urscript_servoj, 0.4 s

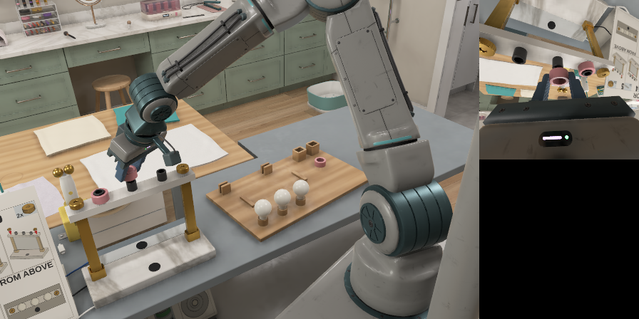R joints 26 30 63 113 -68 38 -113, 580 191 274, 51 9 -85, -17 98 -1, 34. Torso joints 602. Camera -158 560 759, 62 -59 -51, -71 -70 -5
servoj([0.4591, 0.5280, 1.0964, 1.9753, -1.1836, 0.6604, -1.9731])
rq_move(177)
set_torso([0.602])

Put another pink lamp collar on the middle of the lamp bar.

servoj([0.4624, 0.5288, 1.0965, 1.9747, -1.1829, 0.6598, -1.9766])
rq_move(199)
